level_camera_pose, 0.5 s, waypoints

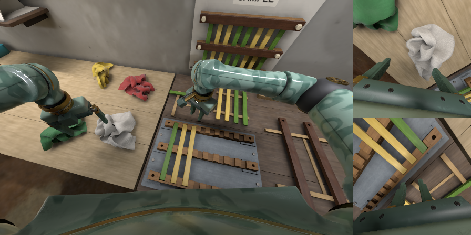R 87 427 289, -1 100 0, -69 -1 72, 32. L -333 391 213, 0 100 0, 91 0 42, 110. Base. Camera 519, 0 84 54, 100 0 0
R522607322499600500431499572032 L417598303500600500591500542110 B500500500

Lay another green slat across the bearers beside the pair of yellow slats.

R529609356499600501499499600035
